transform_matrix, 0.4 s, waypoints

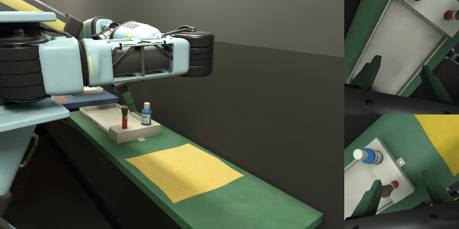R 405 -9 143, 38 -5 -92, -40 -91 -11, 67. L 461 162 153, 0 -2 -100, -94 -33 1, 67. Base. Camera -34 -761 401, 60 73 -32, 78 -62 7
right matrix: 0.834 -0.397 0.383 0.405 -0.409 -0.911 -0.052 -0.009 0.370 -0.113 -0.922 0.143; gripper: 0.067
left matrix: 0.332 -0.943 0.000 0.461 -0.943 -0.332 -0.018 0.162 0.017 0.005 -1.000 0.153; gripper: 0.067
base: 0.000 0.000 0.000

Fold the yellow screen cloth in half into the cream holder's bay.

right matrix: 0.637 -0.734 0.234 0.430 -0.745 -0.665 -0.057 -0.137 0.197 -0.138 -0.971 0.134
left matrix: 0.210 -0.978 0.000 0.460 -0.977 -0.210 -0.044 0.038 0.043 0.009 -0.999 0.157
